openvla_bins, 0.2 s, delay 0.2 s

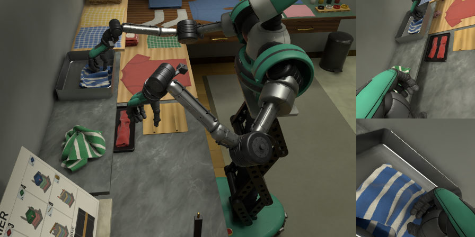R -361 -226 1523, 6 75 66, -100 9 -2, 14, tips 15 32 124, 21 61 125, 4 61 125, -13 62 121, -28 64 110. L -93 3 1047, 9 80 60, 74 34 -57, 45, tips 15 -17 124, 21 -77 125, 4 -77 125, -13 -77 122, -28 -79 110. Base. Camera 1210, 0 -75 -66

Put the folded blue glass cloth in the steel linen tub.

126 126 131 128 128 128 43 128 128 128 128 128 128 127 128 129 128 128 128 128 128 128 128 128 128 128 128 128 120 128 128 128 128 128 128 128 128 128 128 128 128 128 128 128 128 128 128
